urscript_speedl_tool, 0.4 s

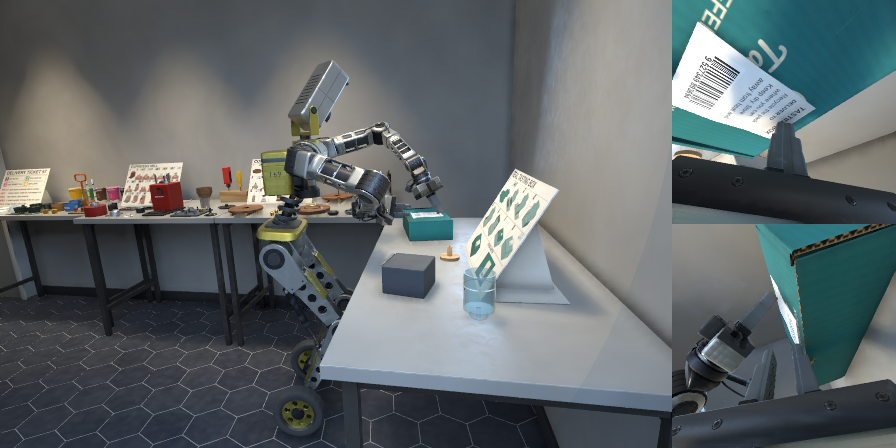R 255 318 1505, 88 16 44, -18 98 1, 21. L 380 326 1503, 40 87 -28, 85 -24 48, 0. Base. Camera 418, -1 23 97, 100 6 0

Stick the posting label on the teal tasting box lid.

speedl(in_tool([0.057, 0.000, -0.086, 0.07, -0.46, -0.04]), a=5) # right
rq_move(153) # right
speedl(in_tool([0.022, -0.062, -0.061, 0.00, 0.00, 0.00]), a=5) # left
rq_move(255) # left
set_base([0.000, 0.000, 0.000])
